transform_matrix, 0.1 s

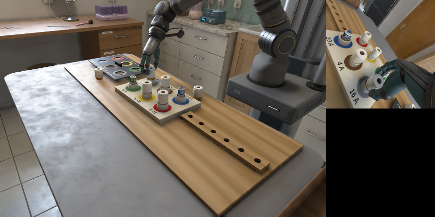R 464 -246 90, 0 -1 -100, 94 33 -1, 44, tips 12 11 104, 20 67 105, 5 68 106. Base. Camera 938 408 408, -55 -66 -52, -78 62 4
matrix: -0.329 0.944 -0.004 0.464 0.944 0.329 -0.007 -0.246 -0.006 -0.006 -1.000 0.090; gripper: 0.044; thumb: 0.012 0.011 0.104; index: 0.020 0.067 0.105; middle: 0.005 0.068 0.106
base: 0.000 0.000 0.000

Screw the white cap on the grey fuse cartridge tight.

matrix: -0.821 0.571 0.003 0.463 0.571 0.821 0.000 -0.246 -0.002 0.002 -1.000 0.089; index: 0.021 0.068 0.105; middle: 0.005 0.068 0.105
